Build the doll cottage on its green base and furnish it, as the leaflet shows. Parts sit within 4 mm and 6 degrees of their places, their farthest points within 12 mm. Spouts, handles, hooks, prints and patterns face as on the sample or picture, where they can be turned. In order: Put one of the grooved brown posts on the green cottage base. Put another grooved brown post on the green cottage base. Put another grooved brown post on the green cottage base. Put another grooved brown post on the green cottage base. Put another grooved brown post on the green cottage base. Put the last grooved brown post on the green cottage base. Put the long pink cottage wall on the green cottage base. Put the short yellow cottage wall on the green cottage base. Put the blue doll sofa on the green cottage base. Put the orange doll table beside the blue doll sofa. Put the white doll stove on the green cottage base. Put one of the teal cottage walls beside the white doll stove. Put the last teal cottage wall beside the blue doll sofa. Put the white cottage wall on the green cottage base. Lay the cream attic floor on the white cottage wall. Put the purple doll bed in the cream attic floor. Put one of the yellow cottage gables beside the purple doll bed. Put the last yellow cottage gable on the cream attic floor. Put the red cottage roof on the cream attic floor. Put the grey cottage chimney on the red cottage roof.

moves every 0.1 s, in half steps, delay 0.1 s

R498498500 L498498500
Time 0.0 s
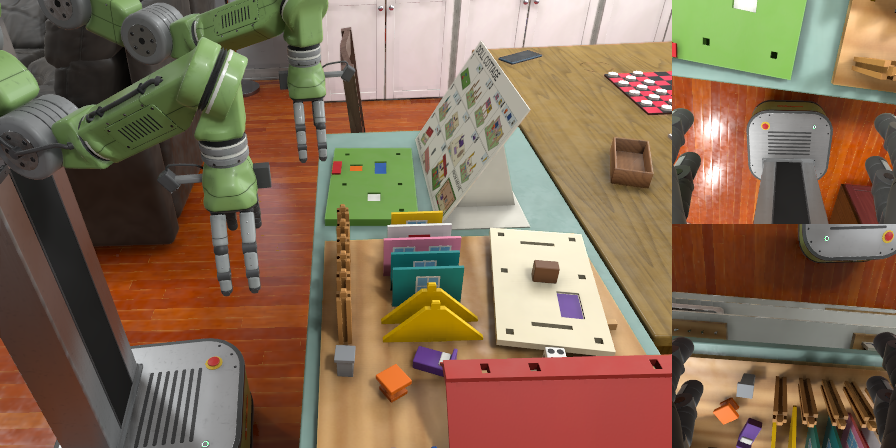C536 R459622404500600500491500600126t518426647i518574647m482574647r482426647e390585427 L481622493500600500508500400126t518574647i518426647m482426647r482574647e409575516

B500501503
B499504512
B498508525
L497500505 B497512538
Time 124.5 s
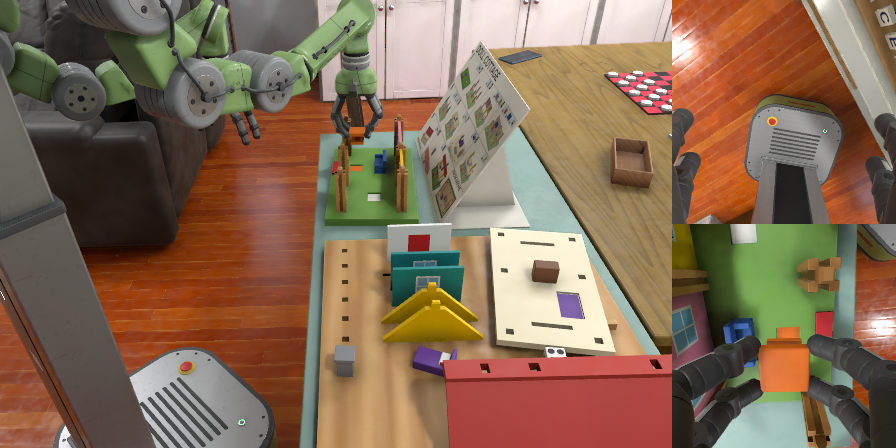C536 R505646544500600498400500509032t519476646i518525646m482524646r482476646e460589482 L429642549500600500581500441126t518574647i518426647m482426647r482574647e365600510

R494568511
R498550502
R500532500
R500514500
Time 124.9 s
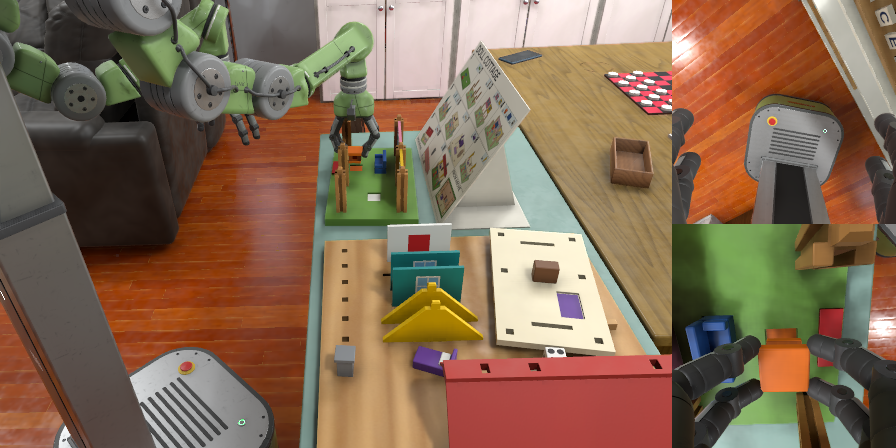C536 R504658546500600499400500509032t519476646i518525646m482524646r482476646e460593483 L429642549500600500581500441126t518574647i518426647m482426647r482574647e365600510

R500504498
hold
hold
hold
hold
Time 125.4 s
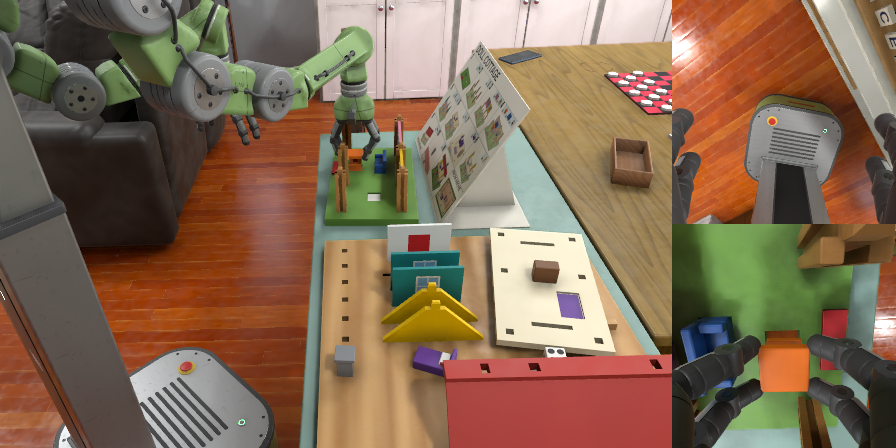C536 R504659546500600500400500509032t519476646i518525646m482524646r482476646e460593482 L429642549500600500581500441126t518574647i518426647m482426647r482574647e365600510

hold
hold
R499498496
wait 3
R500502498500498498500
R502508498
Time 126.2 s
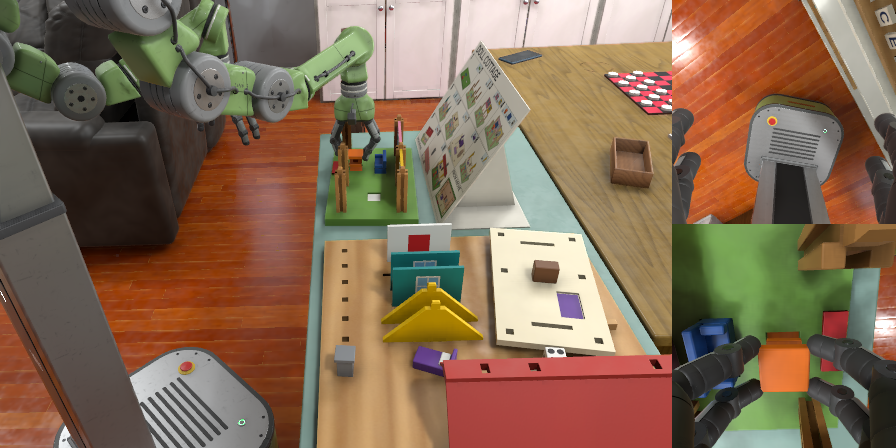C536 R504659545500600500400500508032t519476646i518525646m482524646r482476646e460594482 L429642549500600500581500441126t518574647i518426647m482426647r482574647e365600510

R500510498500498500500
R500508498
R500506498
R498506498
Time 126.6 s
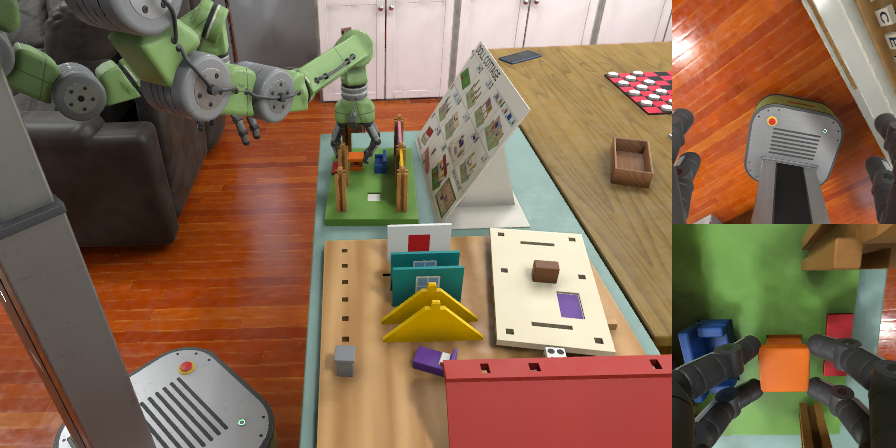C536 R505661545500600500400500507032t519476646i518525646m482524646r482476646e460594482 L429642549500600500581500441126t518574647i518426647m482426647r482574647e365600510

R498506498
R498506498
R500504498
hold
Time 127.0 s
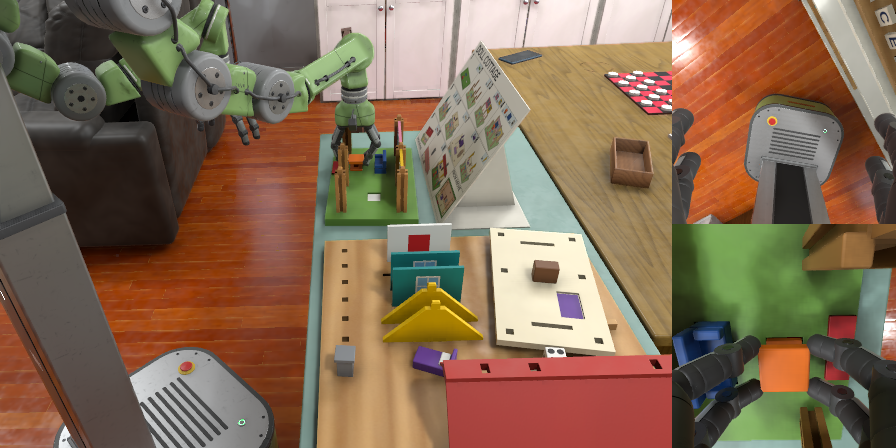C536 R504662545500600500400500507032t519476646i518525646m482524646r482476646e460594482 L429642549500600500581500441126t518574647i518426647m482426647r482574647e365600510

hold
Rt500507498i500490497m500491497r500509497
Rt500501500i500499500m500499500r500501500
Rt500499500i500501500m500501500r500499500
Rt500498500i500501500m500501500r500498500
Rt500498500i500502500m500502500r500498500
Rt500497500i500502500m500502500r500498500
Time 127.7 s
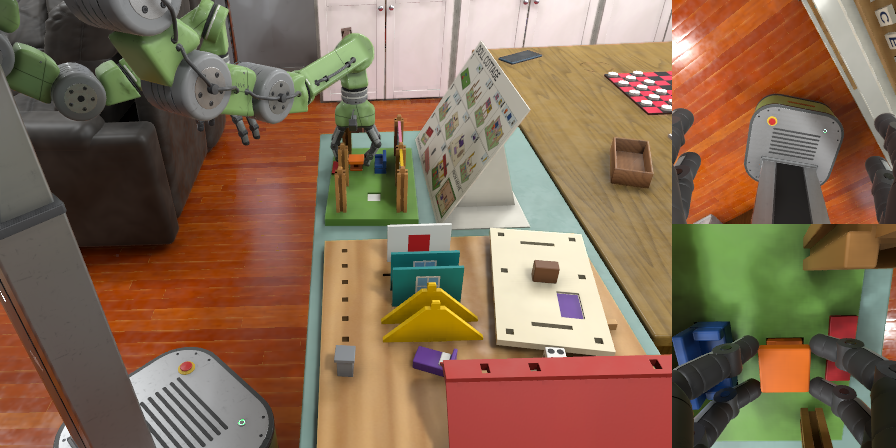C536 R505663545500600500400500507037t519474646i518527646m482527646r482474646e460594482 L429642549500600500581500441126t518574647i518426647m482426647r482574647e365600510

Rt500495500i500505500m500505500r500495500
Ri500504500
Rt500497500
hold
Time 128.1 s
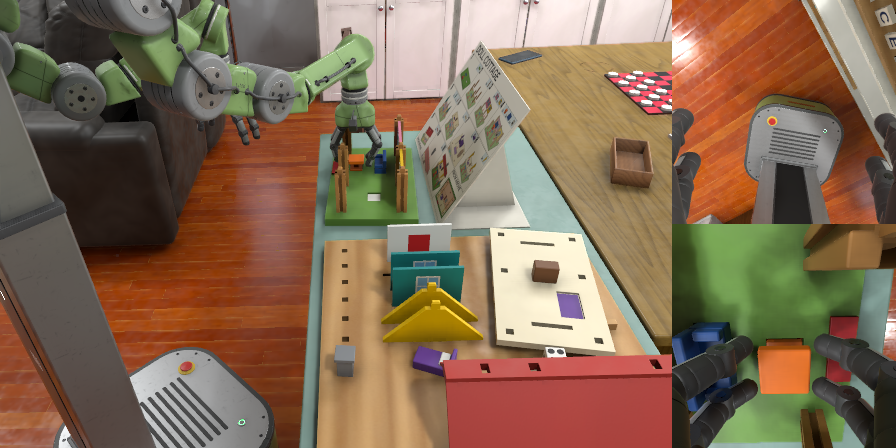C536 R505663545500600500400500507046t519469646i518531646m482531646r482469646e460594482 L429642549500600500581500441126t518574647i518426647m482426647r482574647e365600510

Rt500499500
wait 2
R498492498
R498484498
R498480498
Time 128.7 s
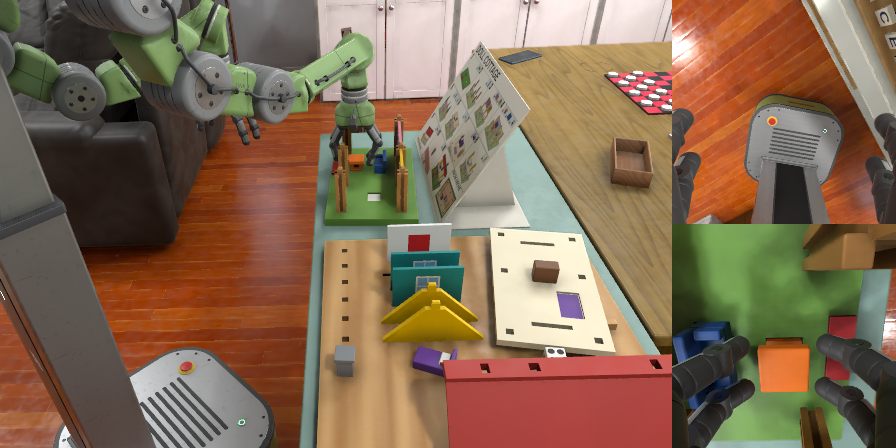C536 R504661545500600500400500507047t519468646i518532646m482532646r482469646e460594482 L429642549500600500581500441126t518574647i518426647m482426647r482574647e365600510

R500480498
R500486498
hold
hold
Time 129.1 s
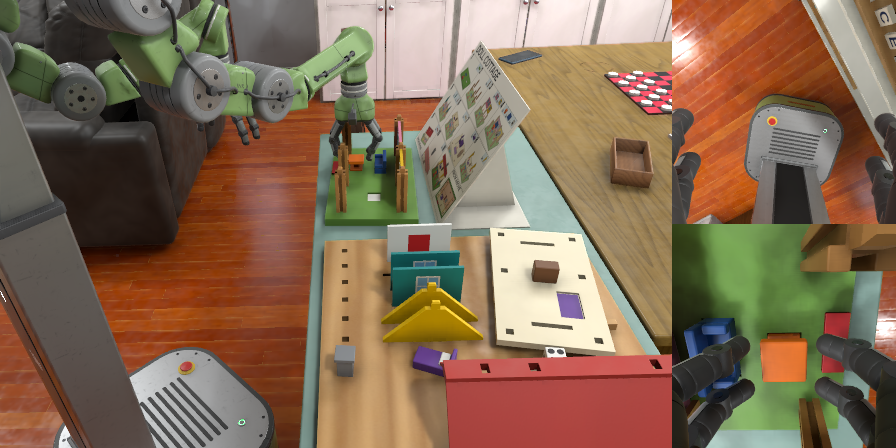C536 R504659545500600500400500507047t519468646i518532646m482532646r482469646e460594482 L429642549500600500581500441126t518574647i518426647m482426647r482574647e365600510

R500494500t500503500i500497500m500498500r500502500
R500484498t500502500m500497500
R499464496t500508498i500488497m500488497r500512498
R501444494t500503500i500497500m500497500r500503500
R507428481t500506499i500492499m500492499r500508499
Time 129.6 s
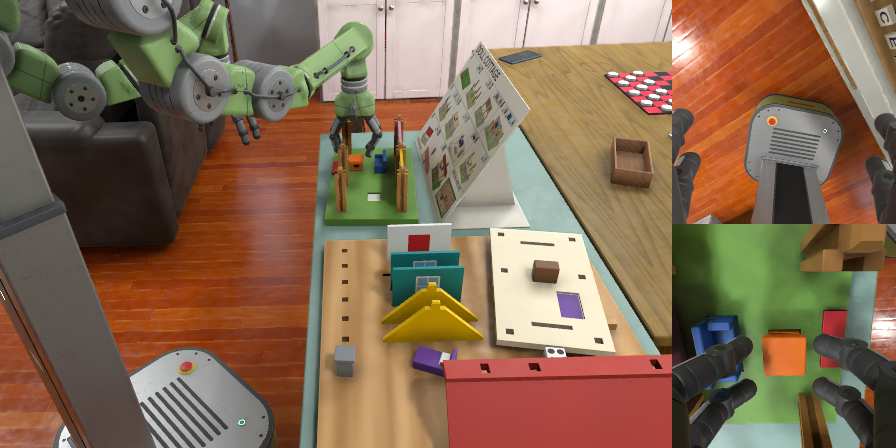C536 R505653545501600500400501507036t519473646i518525645m482525645r482474645e460592482 L429642549500600500581500441126t518574647i518426647m482426647r482574647e365600510

R516418463502500500500t500499501i500503501m500503501r500497501
R529428438502502498500i500503501m500502501
R541446413502502498500r500496501
R550468395504502497500
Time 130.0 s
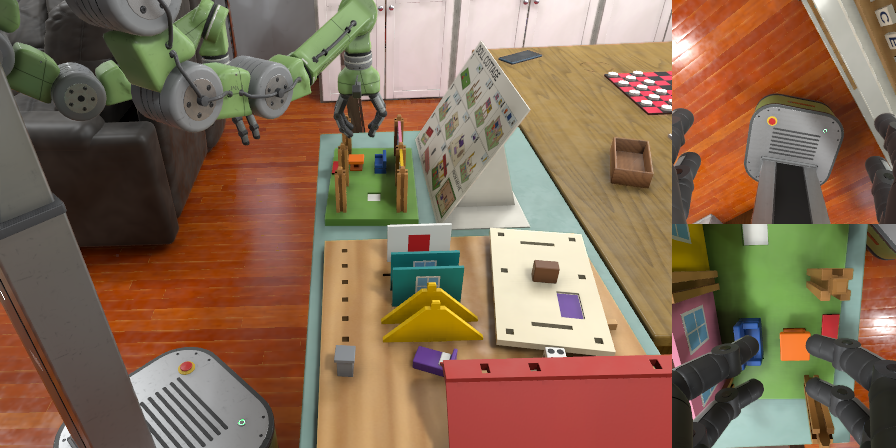C536 R510638535502600502400502508036t519474646i518526646m482526646r482474646e460590474 L429642549500600500581500441126t518574647i518426647m482426647r482574647e365600510

R555486386504502497500
R556496382504502497500
R556500380504502497500
R553502379504502497500
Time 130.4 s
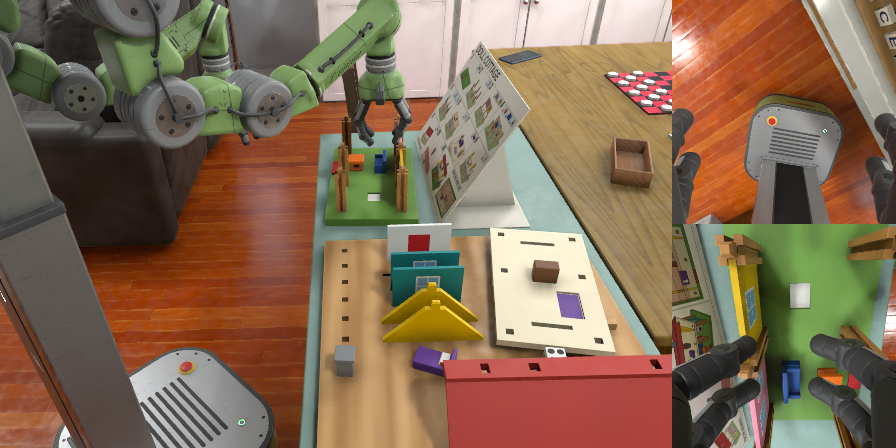C536 R522635511504600506401503509038t519473646i518527647m482527646r482473646e460593460 L429642549500600500581500441126t518574647i518426647m482426647r482574647e365600510

R551500379504502497500
R551500379503502495500
R550500381503504495500
R548498382503504495500
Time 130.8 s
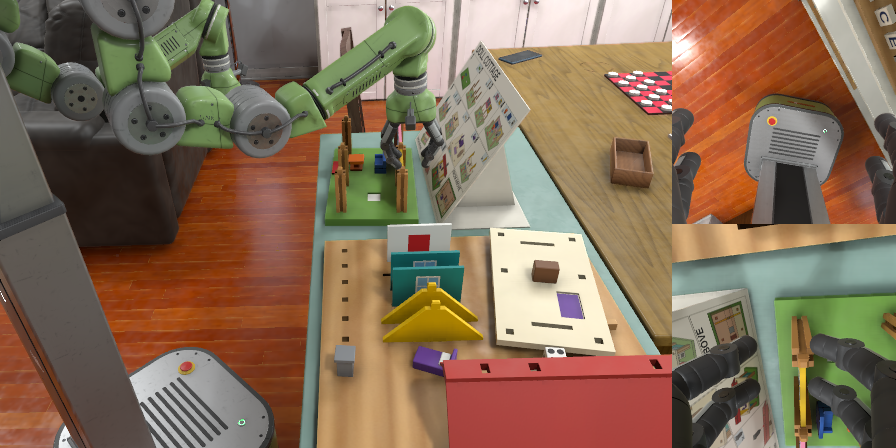C536 R533635485506599510401505511038t519473646i518527647m482527646r482473646e461595449 L429642549500600500581500441126t518574647i518426647m482426647r482574647e365600511

R548498382503502495500
R547500380503502495500e521492458
R545500380504502497500e525488459
R545498380505502495500e529488458
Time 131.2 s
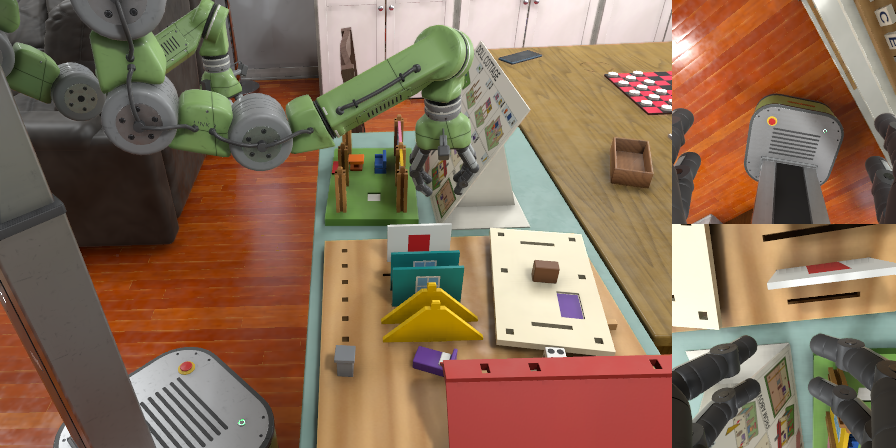C536 R544635459509599513401507513038t519473646i518527647m482527646r482473646e466593439 L429642549500600500581500441126t518574647i518426647m482426647r482574647e365600511

R543498380505502495500e533490456
R543498380503504495500e536486453
R541498379503504495500e538482451
R539498379503502495500e537478449
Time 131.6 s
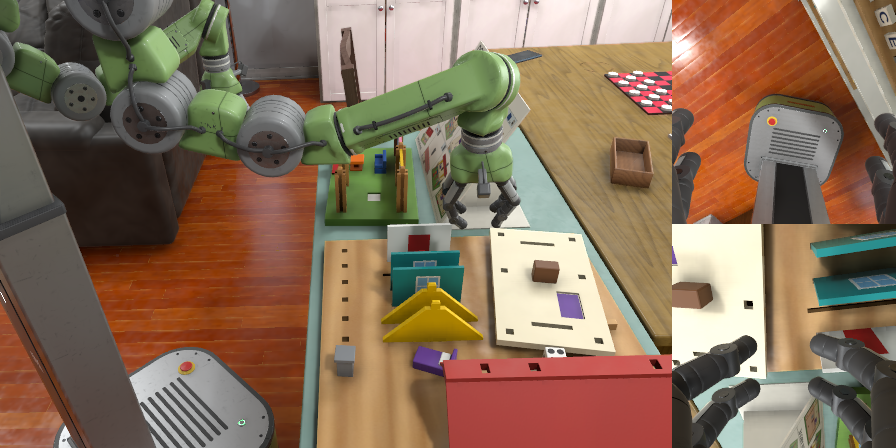C536 R555635433512598518402509515038t519473646i518527647m482527646r482473646e473590429 L429642549500600500581500441126t518574647i518426647m482426647r482574647e365600511

R539500379503502493500
R540508381503502493500
R538520381503502495500
R535540390503502495500
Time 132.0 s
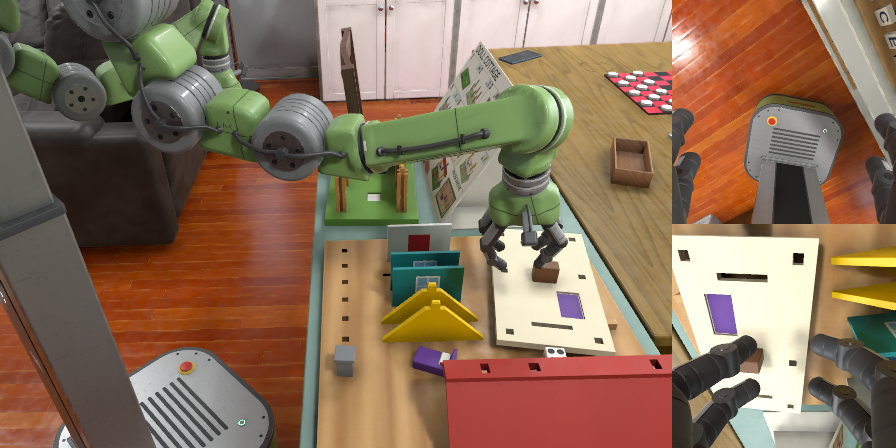C536 R564637406515597521402511517038t519473646i518527647m482527646r482473646e483584415 L429642549500600500581500441126t518574647i518426647m482426647r482574647e365600511

R530554405503504495500
R520556431
R513548457499502496500
R505532481
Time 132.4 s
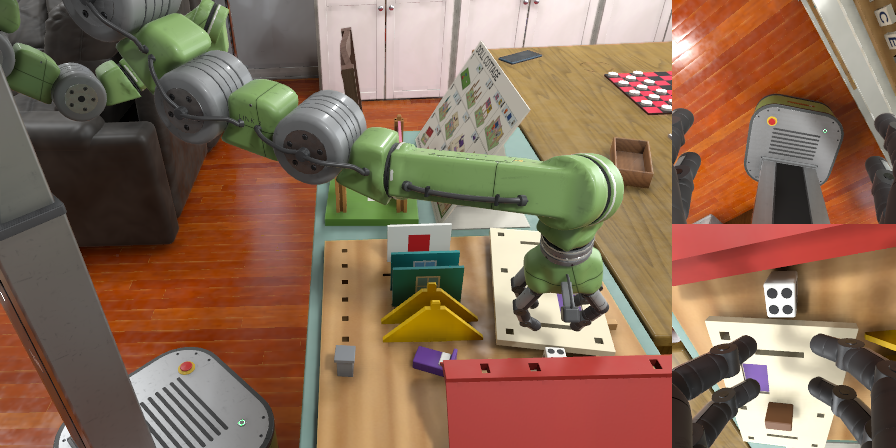C536 R570648387516596524403512519038t519473646i518527647m482527646r482473646e490579405 L429642549500600500581500441126t518574647i518426647m482426647r482574647e365600511

R499516496
hold
hold
hold
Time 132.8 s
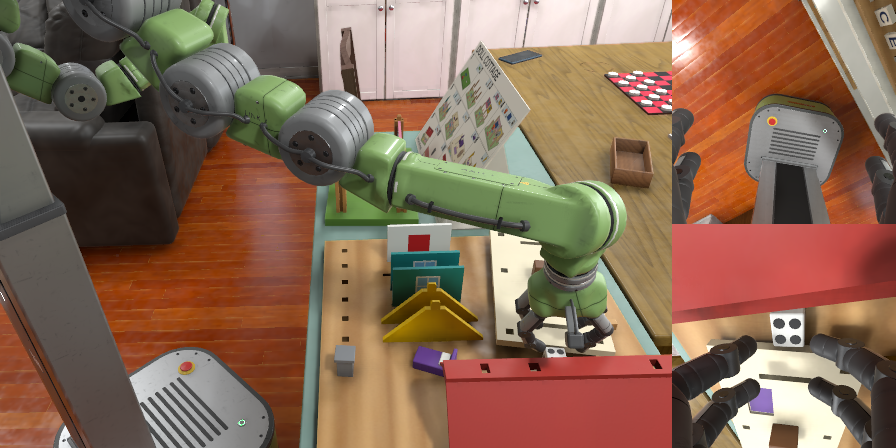C536 R570652386518596523403513519038t519473646i518527647m482527646r482473646e490580405 L429642549500600500581500441126t518574647i518426647m482426647r482574647e365600511

hold
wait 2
R496498503
hold
R496496503
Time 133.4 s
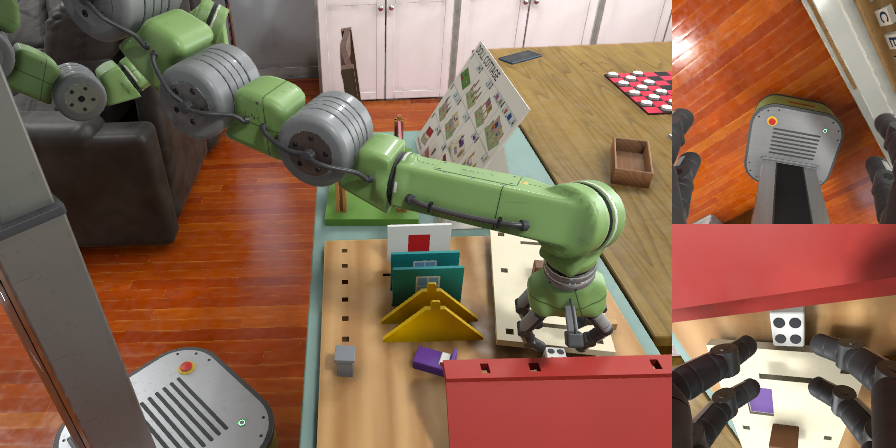C536 R570652386518596523403513519038t519473646i518527647m482527646r482473646e490580405 L429642549500600500581500441126t518574647i518426647m482426647r482574647e365600511

hold
hold
hold
R498506498
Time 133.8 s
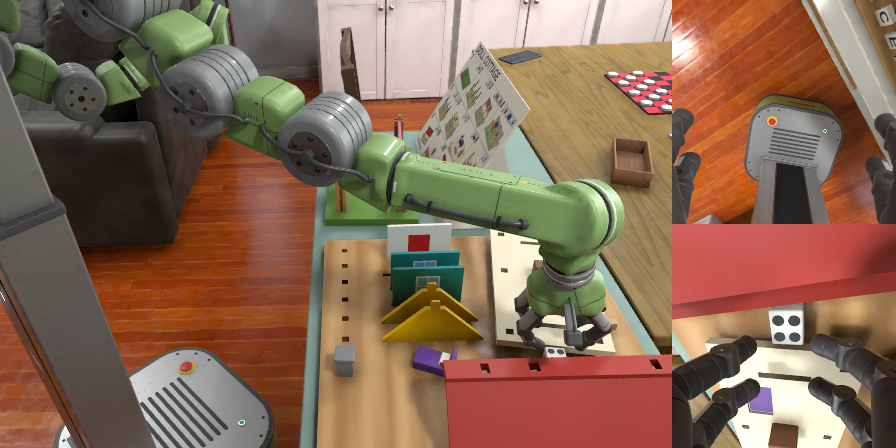C536 R570652386518596523403514519038t519473646i518527647m482527646r482473646e490580405 L429642549500600500581500441126t518574647i518426647m482426647r482574647e365600511

R498516498
R496526499
R492526501
R492514501
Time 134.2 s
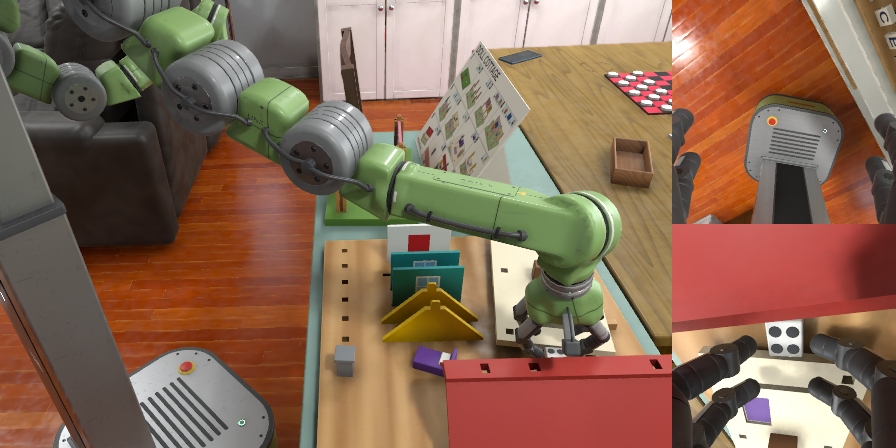C536 R570657386518596523403513519038t519473646i518527647m482527646r482473646e490585405 L429642549500600500581500441126t518574647i518426647m482426647r482574647e365600511

R496502501
hold
hold
hold
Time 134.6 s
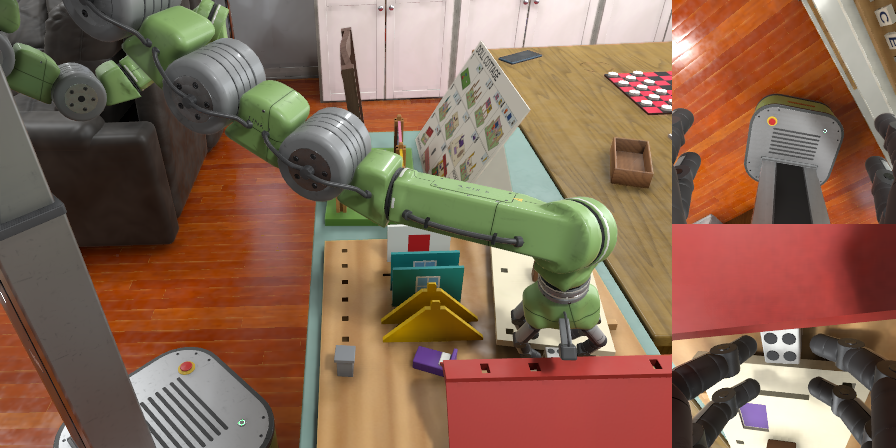C536 R570658386518596523403514519038t519473646i518527647m482527646r482473646e490586405 L429642549500600500581500441126t518574647i518426647m482426647r482574647e365600511

Rt500502500i500497500m500497500r500502500
Rt500505500i500495500m500495500r500504500
Rr500504500
Rt500505500i500495500m500495500r500504500
Rt500504500i500496500m500496500r500504500
Rt500501500i500499500m500499500r500501500
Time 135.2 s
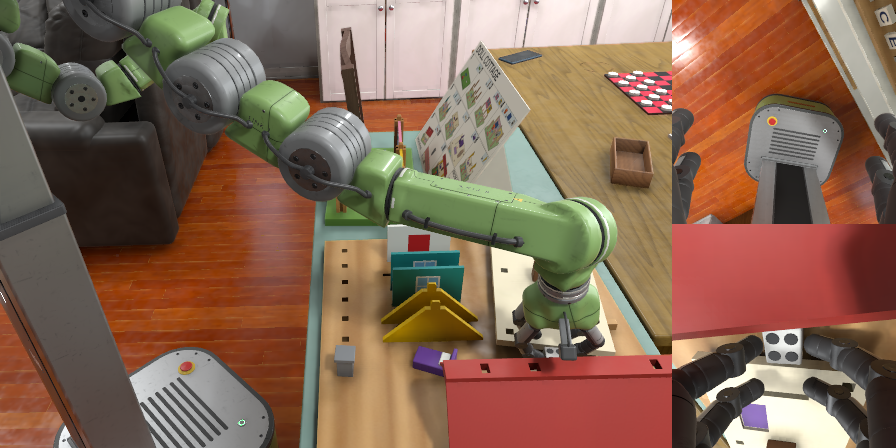C536 R570658386518596523403514519027t519479646i518522647m482521646r482477646e490586405 L429642549500600500581500441126t518574647i518426647m482426647r482574647e365600511

Rt500505498i500491497m500492497r500508498
R496492501t500511496i500483494m500484494r500516495
R496482501t500515494i500477491m500479491r500521492
R495462505i500479491m500485493r500515493
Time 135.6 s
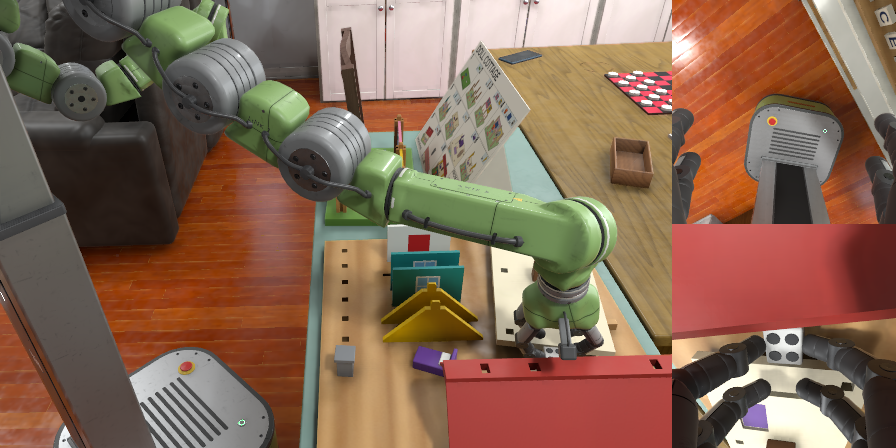C536 R570657386518596523403513519023t519480646i518519646m482510643r482488643e489586405 L429642549500600500581500441126t518574647i518426647m482426647r482574647e365600511

R492440514t500515495i500480493m500493498r500507498
R482424536t500512497i500484495m500499501r500502500e480524522
R472412558t500490504i500513506m500514506r500488505e475532531
R460410582500498502500
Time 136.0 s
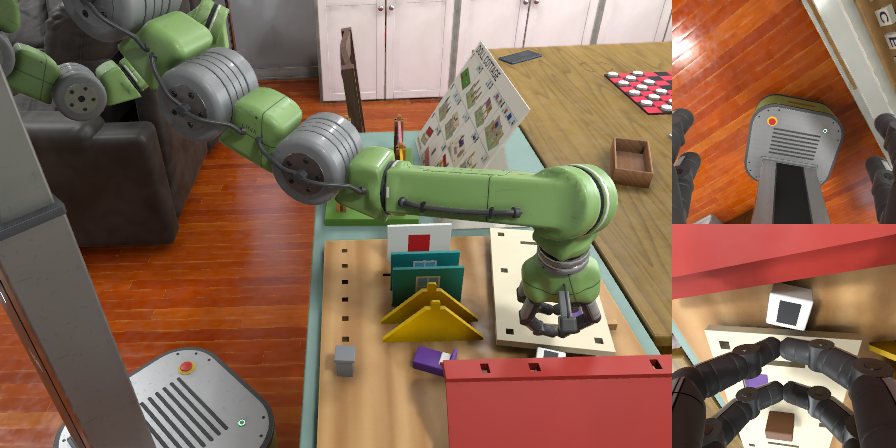C536 R567644392518596522403514519000t519491643i518505642m482506642r482492642e485591410 L429642549500600500581500441126t518574647i518426647m482426647r482574647e365600511

R460424584
R477460551502498502500t500497501
Ri500502500
hold
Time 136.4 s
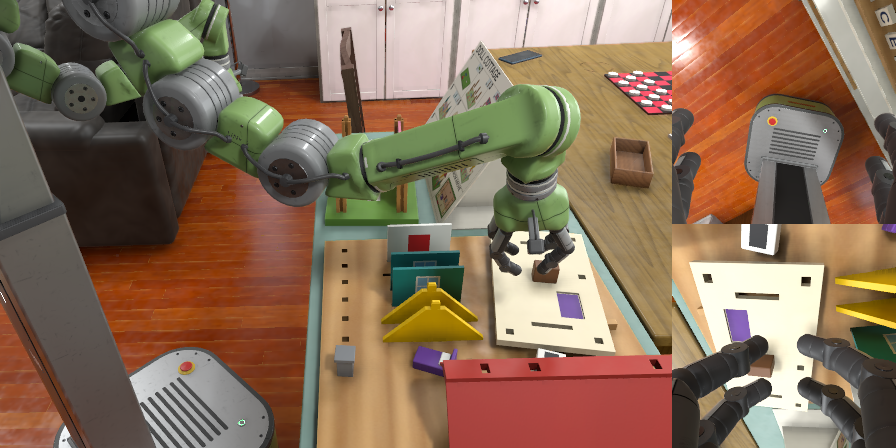C536 R561631405518596522403514518021t519481646i518518647m482519647r482482646e481594416 L429642549500600500581500441126t518574647i518426647m482426647r482574647e365600511

hold
R496498501
hold
hold
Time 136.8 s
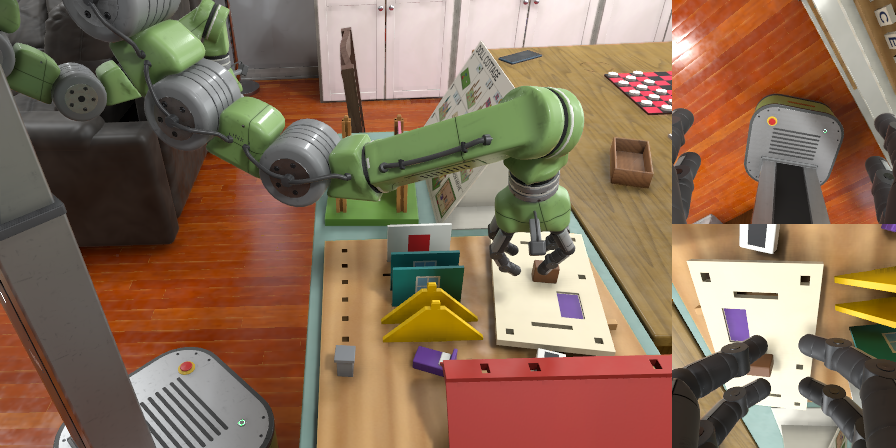C536 R562632405517596523403513518022t519481646i518519647m482519647r482481646e481594416 L429642549500600500581500441126t518574647i518426647m482426647r482574647e365600511

hold
hold
B501499500
B505492500
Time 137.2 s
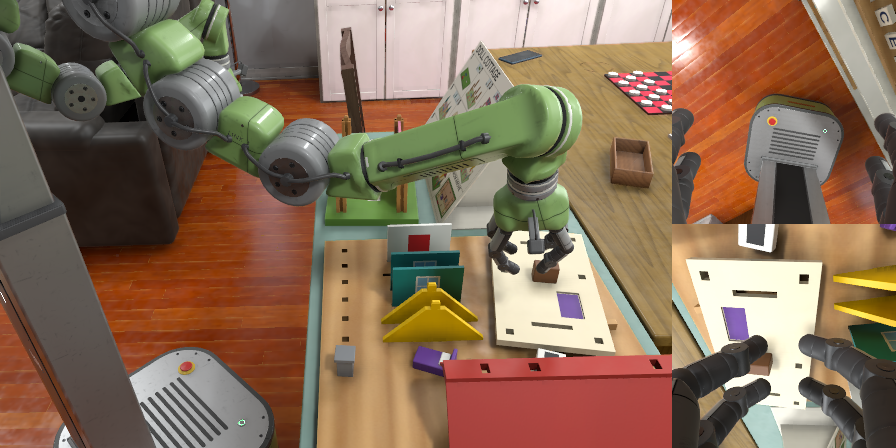C536 R561631405517596523403513518022t519481646i518519647m482519647r482481646e481594416 L429642549500600500581500441126t518574647i518426647m482426647r482574647e365600511

B510483500
B512480500
B509486500
hold
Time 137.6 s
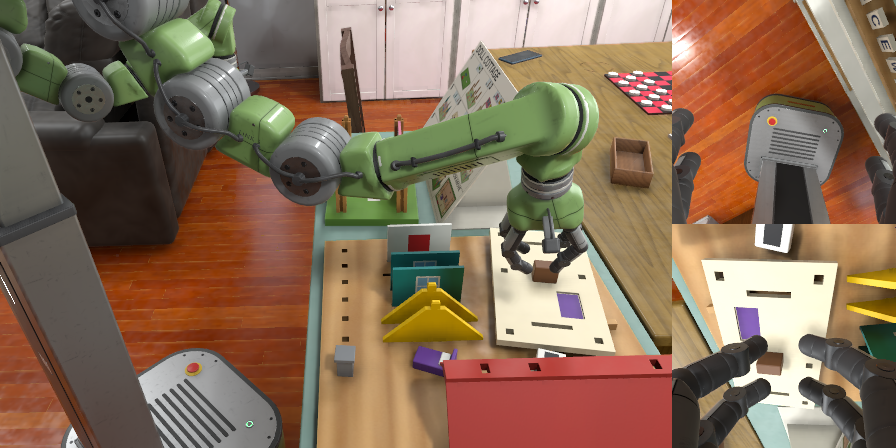C536 R569631403517596523403513518022t519481646i518519647m482519647r482481646e489594414 L436642547500600500581500441126t518574647i518426647m482426647r482574647e373600509

hold
hold
hold
hold
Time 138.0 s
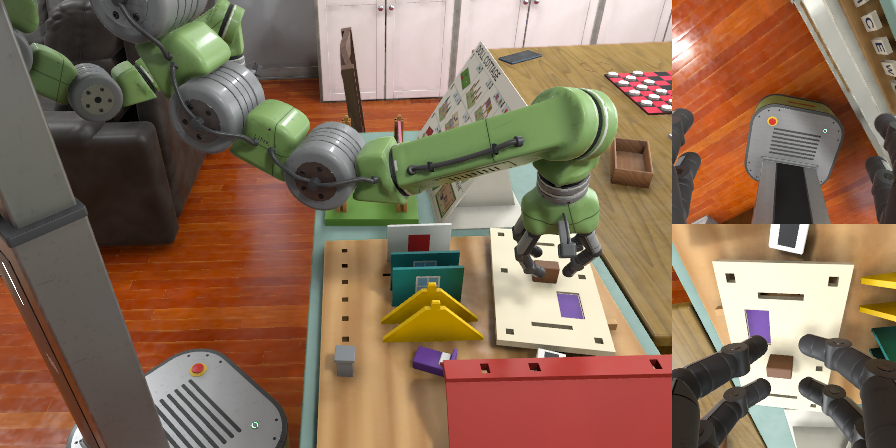C536 R568630403518596523403514518022t519481646i518519647m482519647r482481646e489594414 L436642547500600500581499441126t518574647i518426647m482426647r482574647e373600508

hold
hold
hold
hold
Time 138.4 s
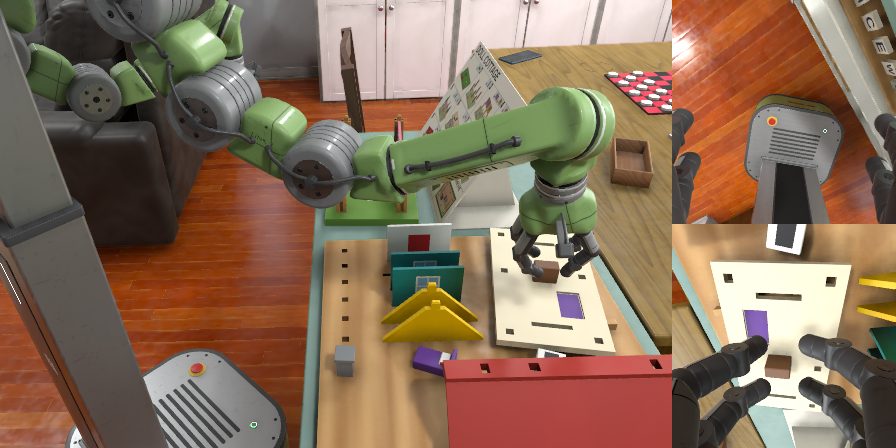C536 R570632403517596523403513518022t519481646i518519647m482519647r482481646e489594414 L437642547500600500581500441126t518574647i518426647m482426647r482574647e373600509

R492494499t500499500i500501500m500501500r500499500
R495498493t500494500i500507500m500507500r500493500
R499504482t500492500i500508500m500508500r500491500
R501518459r500493500
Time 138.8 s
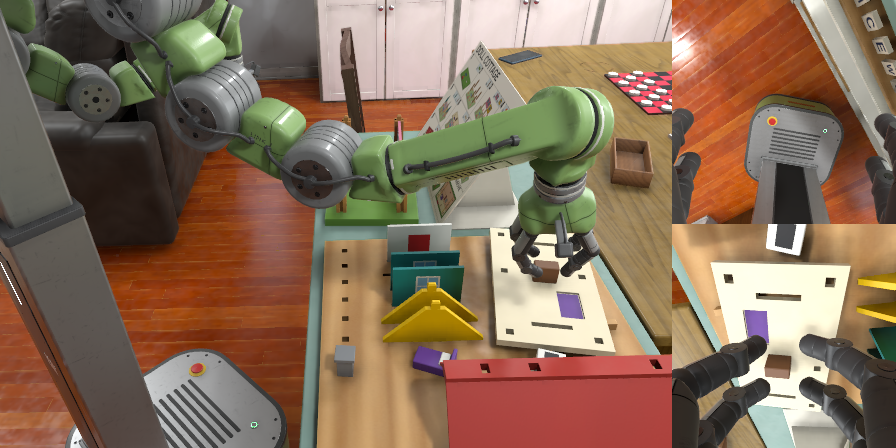C536 R569632402517596523403513518028t519478647i518522647m482522647r482478646e489594413 L436642547500600500581500441126t518574647i518426647m482426647r482574647e373600509

R500534441500502500500
R499552437
R498562443
R496562466
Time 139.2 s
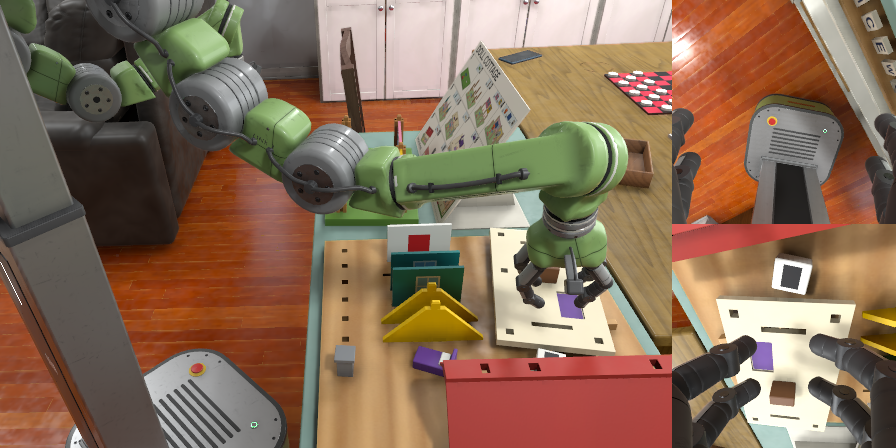C536 R570641390517596524403513519038t519473646i518527647m482527647r482473646e490593407 L437642547500600500581500441126t518574647i518426647m482426647r482574647e373600509

R496552487 L498500500
R498534498
R498516500
R498504500
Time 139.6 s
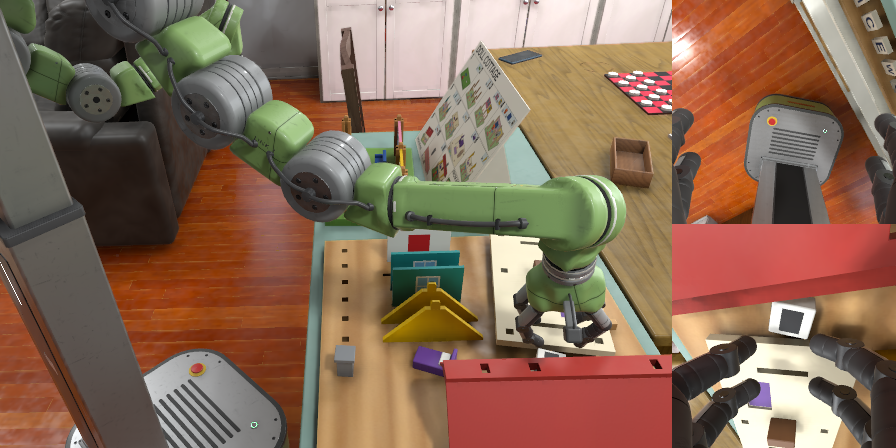C536 R570651386517596523403513519038t519473646i518527647m482527647r482473646e490595406 L437642547500600500581500441126t518574647i518426647m482426647r482574647e373600509

hold
R498498500500500498500
hold
hold
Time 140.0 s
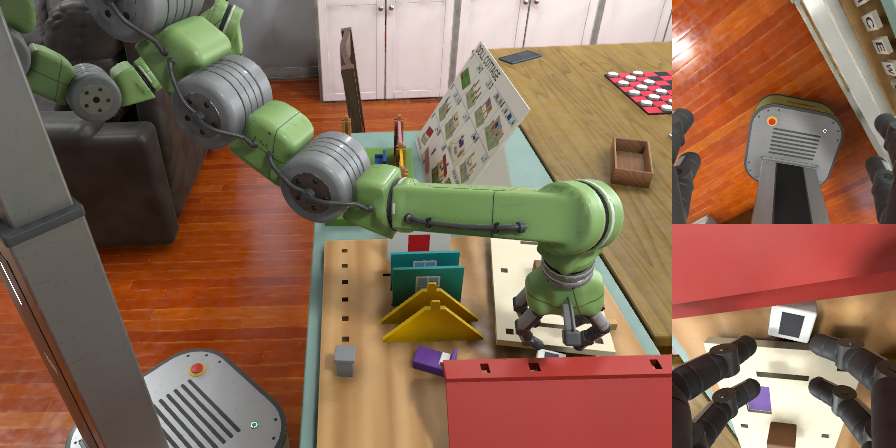C536 R570652386518596523403514519038t519473646i518527647m482527647r482473646e489595406 L437642547500600500581500441126t518574647i518426647m482426647r482574647e373600509

R496498501496502501500t500497500i500503500m500503500r500497500
R496498499491504504500t500493500i500507500m500507500r500493500
R496498501481506506500
R496498501469510510500
